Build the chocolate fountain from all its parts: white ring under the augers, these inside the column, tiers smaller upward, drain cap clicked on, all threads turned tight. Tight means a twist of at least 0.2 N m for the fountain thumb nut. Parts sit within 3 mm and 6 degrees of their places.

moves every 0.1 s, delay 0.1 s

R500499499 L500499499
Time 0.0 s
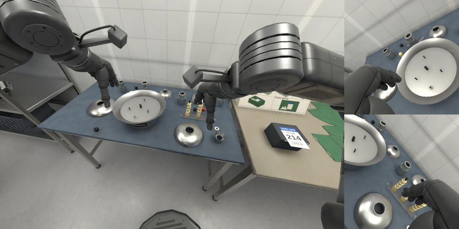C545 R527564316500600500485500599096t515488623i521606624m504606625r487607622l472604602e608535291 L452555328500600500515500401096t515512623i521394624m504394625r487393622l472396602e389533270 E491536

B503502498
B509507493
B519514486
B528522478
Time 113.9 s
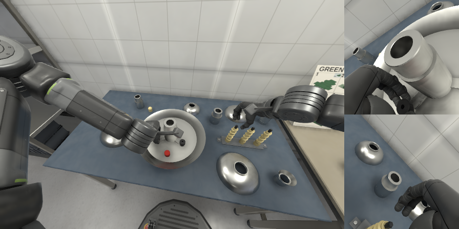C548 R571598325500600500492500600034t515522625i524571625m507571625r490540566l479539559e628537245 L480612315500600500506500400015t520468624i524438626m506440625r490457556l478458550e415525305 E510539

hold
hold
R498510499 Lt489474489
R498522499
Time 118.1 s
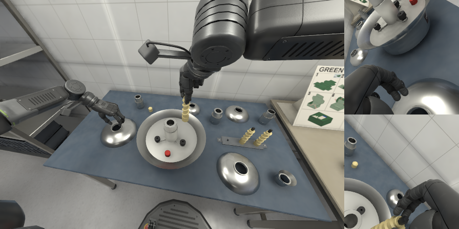C548 R508559321501600500493500600019t515531624i524564625m506565625r490542556l478542551e588506272 L422619343503600499401503511038t516480624i524427626m506426625r490460566l478461559e376552277 E510539

R470503496 L494509502501505501500
R484508497
R494506499
hold
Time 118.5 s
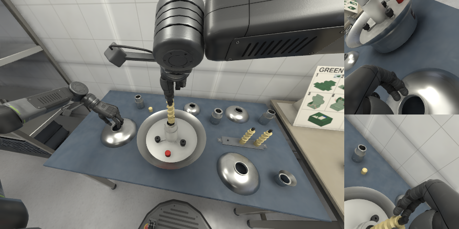C548 R497561321500600500493500600019t515531624i524564625m506565625r490542556l478542551e576504276 L419623345502600500402502518038t516480624i524427626m506426625r490460566l478461559e379554282 E510539

R501499499 L501498499500500500500
Rt500509498i499494498r500501500
hold
hold
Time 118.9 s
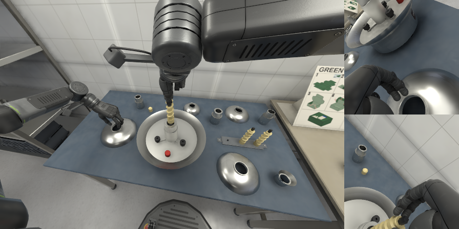C548 R496561321500600500493500600019t515530624i523563625m506565625r490542556l478542551e576505276 L419623345502600500402502518038t516480624i524427626m506426625r490460566l478461559e379554282 E510539

hold
R503499498 L501498499
hold
hold
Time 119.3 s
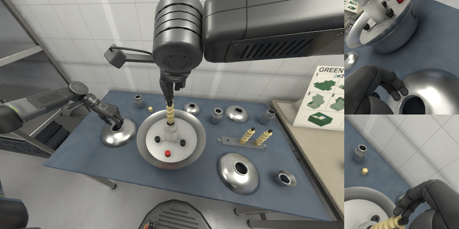C548 R497561321500600500493500600019t514530624i523563625m506565625r490543556l478542551e576505276 L419623345502600499402502518038t516480624i524427626m506426625r490460566l478461559e379554282 E510539

hold
hold
R500500499
R499502500499500501500
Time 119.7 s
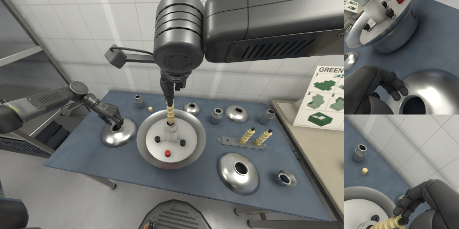C548 R497561321500600500493500600019t514530624i523563625m506565625r490543556l478542551e576505276 L419622345502600499402502518038t516480624i524427626m506426625r490460566l478461559e379554282 E510539

R499504500
R500504499
R501504498
R501504498
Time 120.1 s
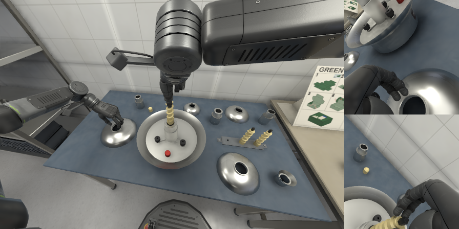C548 R496563321499600499493501600019t514530624i523563625m506565625r490543556l478542551e576506277 L419623345502600499402502518038t516480624i524427626m506426625r490460566l478461559e379554282 E510539

R501505499
R501505499
R501505499
R501504499
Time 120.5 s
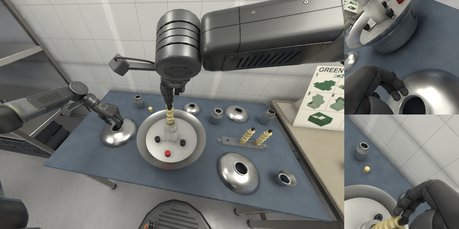C548 R496565321499600499493501600019t514530624i523563625m506565625r490543556l478542551e576507278 L419622345502600499402502518038t516480624i524427626m506426625r490460566l478461559e379554282 E510539

R501504499
R501504499
R500505499
R500505499
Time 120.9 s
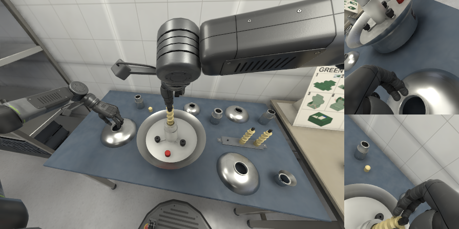C548 R497567321499600499493501600019t514530624i523563625m506565625r490543556l478542551e576507278 L419622345502600499402502518038t516480624i524427626m506426625r490460566l478461559e379554282 E510539

R501504498t502510497
R501504498
R501504499
R501505499
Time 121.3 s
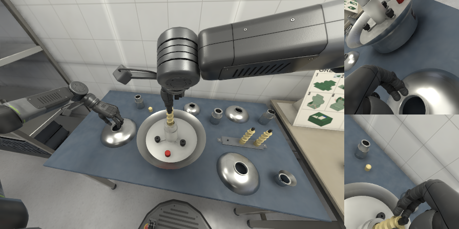C548 R496570321499600499493501600019t515530624i523563625m506565625r490543556l478542551e576508279 L419622345502600499402502518038t516480624i524427626m506426625r490460566l478461559e379554282 E510539

R501505499
R501505499e497499500
R501504499e498499500
R501504498
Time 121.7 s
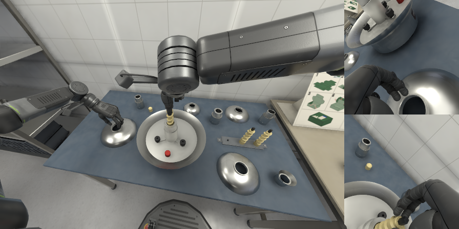C548 R496572321499600499493501600019t515530624i523563625m506565625r490543556l478542551e576509280 L419622345502600499402502518038t516480624i524427626m506426625r490460566l478461559e379554281 E510539

R501504498
R501505499
R501505499
R501505499
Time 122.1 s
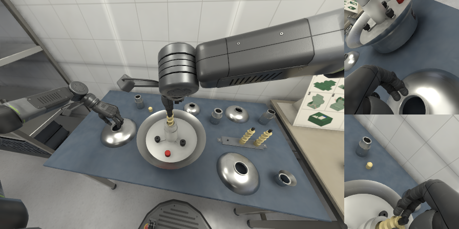C548 R496575321499600499493501600019t515530624i523563625m506565625r490543556l478542551e575510280 L419622345502600500402502518038t516480624i524427626m506426625r490460566l478461559e379554282 E510539

R501504499
R501504499
R501504498
R500505498
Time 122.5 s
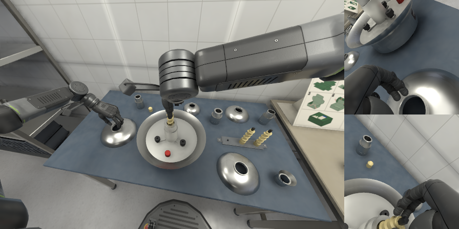C548 R497577321499600499493501600019t515530624i523563625m506565625r490543556l478542551e575511281 L419622345502600499402502518038t516480624i524427626m506426625r490460566l478461559e379554282 E510539

R500504499
R501504499
R501504499
R501505499
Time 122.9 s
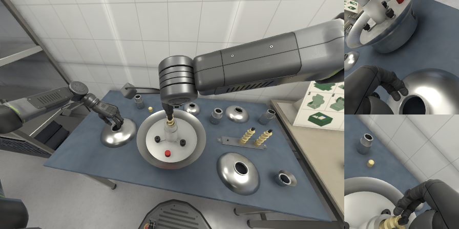C548 R497579321500600499493501600019t515530624i523563625m506565625r490543556l478542551e575512281 L419622345502600499402502518038t516480624i524427626m506426625r490460566l478461559e379554282 E510539

R501505499
R501505499
R501504499
R500504499
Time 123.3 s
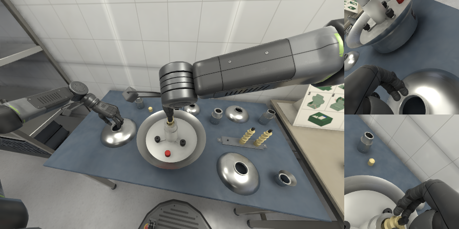C548 R496582321499600499493501600019t515530624i523563625m506565625r490543556l478542551e575513282 L419622345502600499402502518038t516480624i524427626m506426625r490460566l478461559e379554282 E510539

R501504498
R501505498
R501505499
R501505499
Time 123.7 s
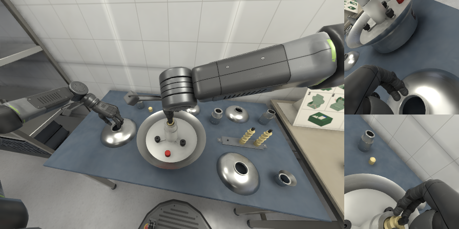C548 R497584321499600499493501600019t515530624i523563625m506565625r490543556l478542551e575514283 L419622345502600499402502518038t516480624i524427626m506426625r490460566l478461559e379554282 E510539

R501504499t500509498m500495498
R501504499
R501504499
R501505499e499501501
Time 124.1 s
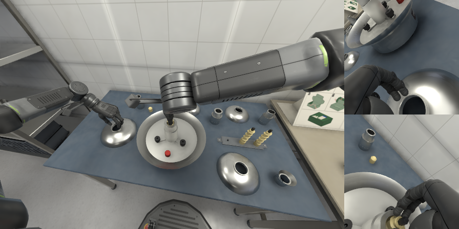C548 R496586321499600499493501600019t515530624i523563625m506565625r490543556l478542551e575515284 L419622345502600499402502518038t516480624i524427626m506426625r490460566l478461559e379554281 E510539

R501504499e499501501
R501504499e498501501
R501502499e498501501 L501498499
Re499501501
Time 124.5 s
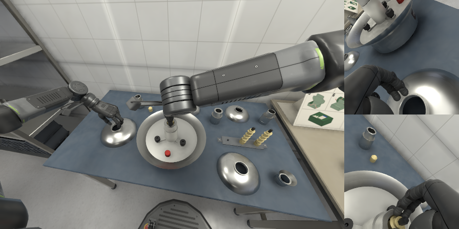C548 R496588321499600499493501600019t514530624i523563625m506564624r490543556l478542551e574515284 L419622345502600500402502518038t516480624i524427626m506426625r490460566l478461559e379553281 E510539

R501499499
hold
hold
hold
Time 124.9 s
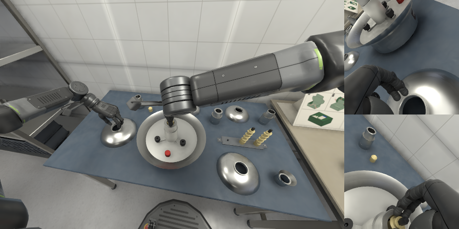C548 R497588321499600499493501600019t514530624i523563625m506564624r490543556l478542551e574516284 L419622345502600499402502518038t516480624i524427626m506426625r490460566l478461559e379554282 E510539

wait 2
R501499499 Lt499504501i500496500m500496500
Lt499510501i500490500m500490500
hold
Lt500506500
Rt502510498
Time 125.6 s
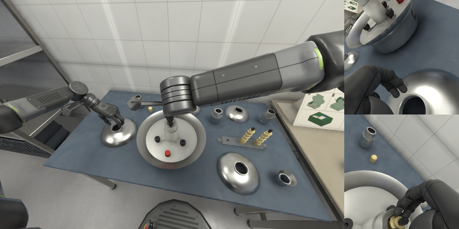C548 R497588321499600499493501600019t514530624i523563625m506564624r490543556l478542551e574516284 L419622345502600499402502518054t515487625i524418626m506418625r490460566l478461559e379554282 E510539

hold
hold
L501501499
L501503499
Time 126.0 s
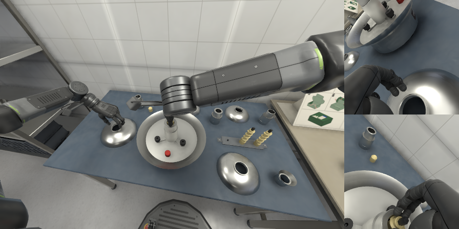C548 R497588321499600499493501600019t515530624i523563625m506564624r490543556l478542551e574516284 L419622345502600499402502518058t515489625i524417626m506416625r490460566l478461559e379554282 E510539

L501504498
L501504498
L501504499
L501504499
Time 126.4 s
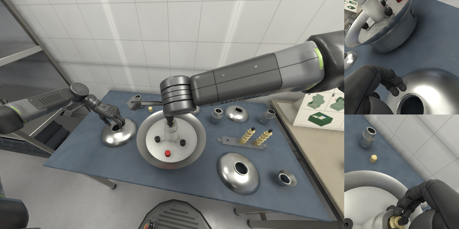C548 R497588321499600499493501600019t515530624i523563625m506564624r490543556l478542551e574516284 L420624345502600499402502518058t515489625i524417626m506416625r490460566l478461559e379554282 E510539

L501503499
L501503499
L501503499
L501504499
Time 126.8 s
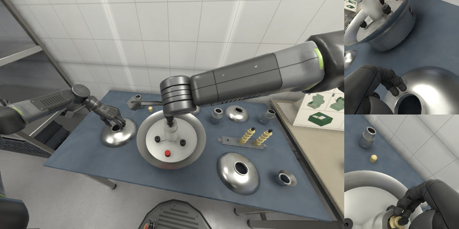C548 R497588321499600499493501600019t515530624i523563625m506564624r490543556l478542551e574516284 L420626345502600500402502518058t515490625i524417626m506416625r490460566l478461559e379555282 E510539

L500504499
L501503499
L500503499
hold
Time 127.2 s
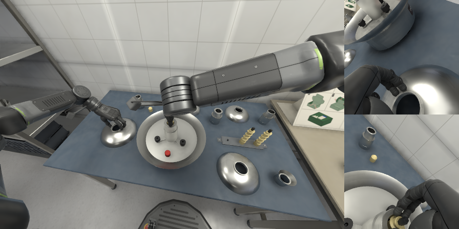C548 R497588321499600499493501600019t515530624i523563625m506564624r490543556l478542551e574516284 L420627345502600500402502518059t515490625i524417626m506416625r490460566l478461559e379556283 E510539

L500499499t500499499
hold
hold
hold
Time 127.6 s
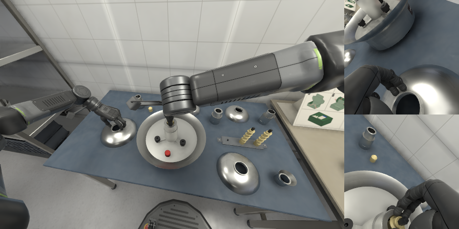C548 R496588321499600499493501600019t515530624i523563625m506564624r490543556l478542551e574516284 L420627345502600499402502518059t515490624i524417626m506416625r490460566l478461559e379555282 E510539

hold
Lt500499501
Rt500506498i500497499m500498499 Lt500494501i500504500m500504501
Rt500501500i500499500m500499500 Li500505500
Rt500499500i500501500m500501500 Lm500505500
Rt500498500i500502500m500502500 Lt501500500i499500500m500506500
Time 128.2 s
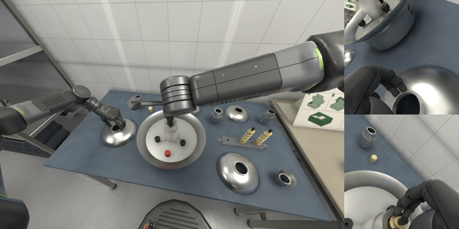C548 R497588321499600499493501600021t515529625i524564625m506565625r490543556l478542551e574516284 L420627345502600500402502518056t515489625i524419626m506419626r490460566l478461559e379555282 E510539

Rt500498500i500502500m500502500 Lt500497499i499502499m500502499
Rt500498500i500503500m500503500 Lt501489499i499506499m500505498r500500498l501499498
Rt500492500i500507500m500507500r500499502l500499502 Lt501480498i499509499m500508498r500500497
Rt500488500i500512500m500513500r501497504l500499503 Lt501477497i499510499m500509498l501500497
Rt500487500i500513500m500512501r500498506l501497504 Li499511499m500510498r500500497l500500498
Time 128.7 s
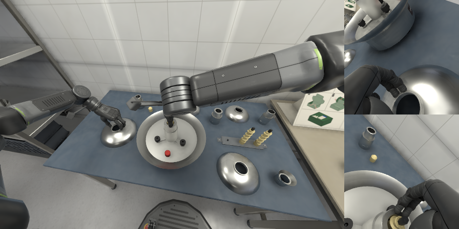C548 R497588321499600499493501600032t515523625i524570625m506571625r490542557l478541552e574516284 L419627345502600500402502518054t515488624i524420625m506420625r490460564l479460558e379555282 E510539

Rm500507501r500499504l501499505 Lm500511498r500500497l500500498
Ll501500498
Rr500500502l500500503 Lr500500497l501499498
Rr500500502
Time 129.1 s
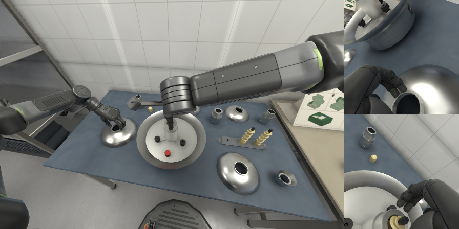C548 R497588321499600499493501600053t515513625i524580625m506581626r490540563l478539557e574516284 L419627345502600500402502518053t515488624i524420625m506420625r490460560l479460555e379555282 E510539

Rr500500502l500500502 Lm500510498r500499497l500500498
R501494499r500500502 L501494499l500500498
R501482499r500500502 L503482498
R504472501500501500500 L508465497500499499500
R510472503500503500500 L516447494501497500500r499499499l500499499
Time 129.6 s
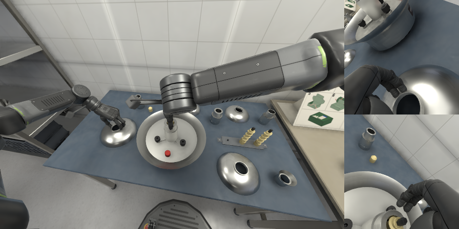C548 R497585321499600499493501600053t515512625i524580625m506581626r490540565l478539559e575514283 L420625344502600499402502518053t514488624i524420625m506420625r490459558l479460552e379555281 E510539

R518482508500506500500 L523438492501495500500
R530497516500509500500e514500495 L528436491500495500500e496482492
R541510523500513500500e518506497 L532439490499494500500r500499499l500499499e499482496
R549518528500516500500e520511499 L540445488500492500500e499484499
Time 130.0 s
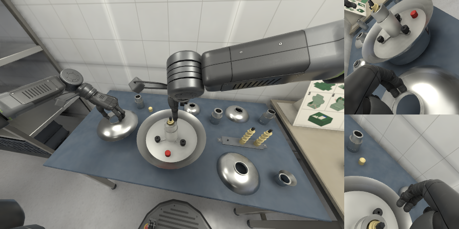C548 R503578325499600499501501600053t515512625i524580625m506581626r490540566l478539559e579512281 L428604342502600500401502513053t514488624i524420625m506420625r490458557l478459551e376549278 E510539

R553523530500518500500e520515500 L547450485500491500500e502486500
R554524531501518499500e518517501 L551454484500490500500e503486505
R555525531501518499500e517518501 L552454483500490500500e507483508
R554524531501518500500e515518501 L552456483500490499500e510480510
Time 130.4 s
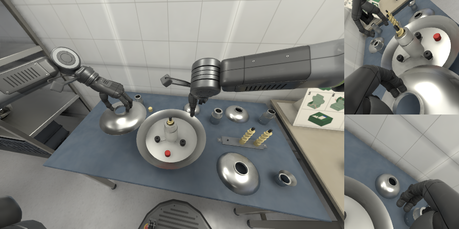C548 R523587337499600499524501597053t515512625i524581625m506581626r490540566l478539559e588517280 L445584337501600500400501501053t514488624i524420625m506420625r490457556l478458551e377543277 E510539

R553524531501517500500e513519502 L553459483500489499500
R554524531500518499500e509518503 L555466483500489499500
R553524530500517499500e507518503 L557476482500488500500
R549523528501516500500 L561488480500488500500
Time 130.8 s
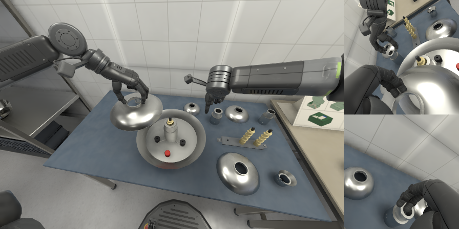C548 R545597350500600499547501588053t515512625i524581625m506581626r490540566l478539559e593525280 L466568330502600501401502487053t514488624i524420625m506420625r490457556l478458551e382534282 E510539

R542523524501514500500 L561496480500488499500
R528521516501510500500 L555500482500489499500
R515518508 L543505486500491499500e527481515
R505509502 L527516490500494500500e518490511
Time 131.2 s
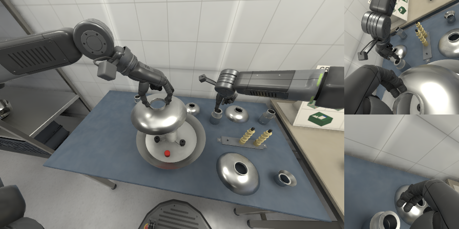C548 R561607359499600499563501578053t515512625i524581625m506581626r490540566l478539559e594532282 L489566323501600501404502471053t514488624i524420625m506420625r490457556l478458551e392525290 E510539

L512526494e509501508
L504533498e503509507
R499499498500501500500 L500534499e501512506
L500531499e499511505
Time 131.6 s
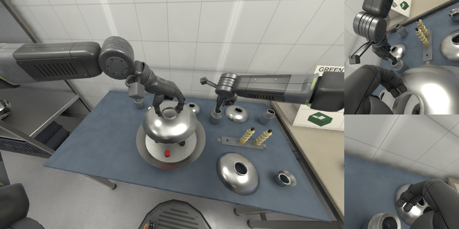C548 R562609360500600500564500577053t515512625i524581625m506581626r490540566l478539559e594534283 L496576321501600501406501466053t514488624i524420625m506420625r490457556l478458551e397524293 E510539

L500522499
R500498499 L500510499
hold
L500497499
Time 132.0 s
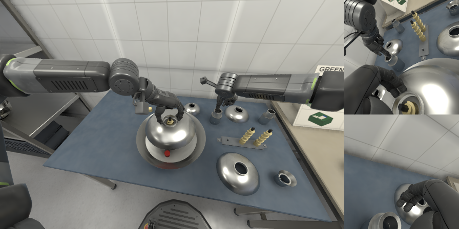C548 R562609360499600500564500577053t515512625i524581625m506581626r490540566l478539559e594534282 L496586321501600501406501466053t514488624i524420625m506420625r490457556l478458551e397527295 E510539

hold
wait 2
R500499499
R499499499
hold
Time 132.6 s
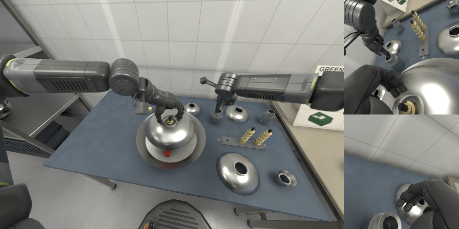C548 R562609360500600500564500577053t515512625i524581625m506581626r490540566l478539559e594534282 L496586321501600501406502466053t514488624i524420625m506420625r490457556l478458551e397527295 E510539

hold
hold
R501499499 L501499499
R501501499 L501501499
R501504499500500499500 L501503499
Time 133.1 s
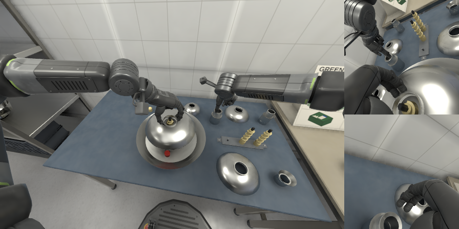C548 R562609360500600500564500577053t515512625i524581625m506581626r490540566l478539559e594534283 L496586321501600501406502466053t514488624i524420625m506420625r490457556l478458551e397527295 E510539

R500505499 L500503499
R500505500 L500503499
R500504499 L500503499
R500505499 L501503499
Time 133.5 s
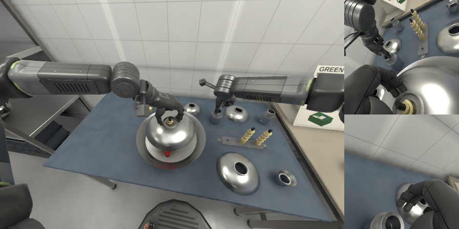C548 R562612360500600500564500577053t515512625i524581625m506581626r490540566l478539559e594535283 L496588321501600501406501466053t514488624i524420625m506420625r490457556l478458551e397528295 E510539

R500504499 L501503499
R500504499 L501503499
R500504499 L500504499
R500505499 L500504499
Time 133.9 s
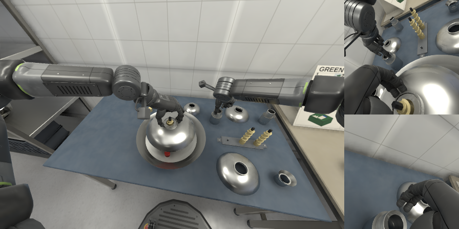C548 R562614360500600500564500577053t515512625i524581625m506581626r490540566l478539559e594537284 L496590321501600501406502466053t514488624i524420625m506420625r490457556l478458551e397529296 E510539

R501505499e498501501 L500504499
R501504499 L501503499
R500504499 L501502498
R500505499 L500503499
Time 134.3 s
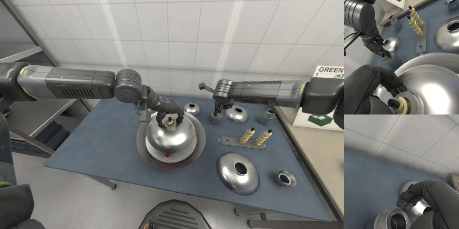C548 R562616361500600500564500577053t515512625i524581625m506581626r490540566l478539559e593537284 L496593321501600501406501466053t514488624i524420625m506420625r490457556l478458551e398530296 E510539

R500505499 L500503499
R501504499 L500504499
R500503499 L501503499
R501503499 L501503499
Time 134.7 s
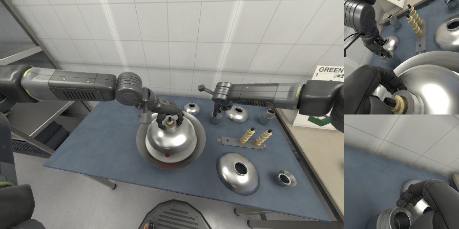C548 R562619360500600500564500577053t515512625i524581625m506581626r490540566l478539559e593539285 L496595321501600501406502466053t514488624i524420625m506420625r490457556l478458551e398531297 E510539

L500503499
L500504499
Li500510499m499510498
hold
